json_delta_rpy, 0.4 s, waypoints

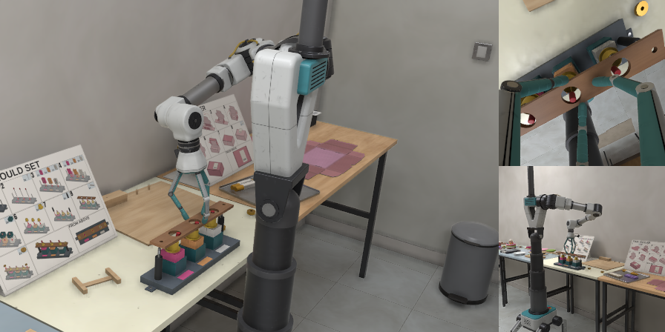R 289 -181 941, -15 -7 -99, -90 -40 17, 47, tips 0 -31 199, 22 13 198, -28 17 199. Base. Camera -386 1265 1705, 32 -88 -35, -92 -38 9

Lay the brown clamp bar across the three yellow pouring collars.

{"arm": {"position": {"x": 6.6, "y": -2.4, "z": -6.2}, "rotation": {"roll": 0.0, "pitch": 0.0, "yaw": -0.1}, "grip": 0.18, "thumb": {"thumb_x": 0.0, "thumb_y": 3.0, "thumb_z": -0.2}, "index": {"index_x": -0.3, "index_y": -0.1, "index_z": -0.1}, "middle": {"middle_x": 4.7, "middle_y": -5.4, "middle_z": -1.2}}, "base": {"forward": 0.2, "left": -0.6, "turn_left": 0.0}}
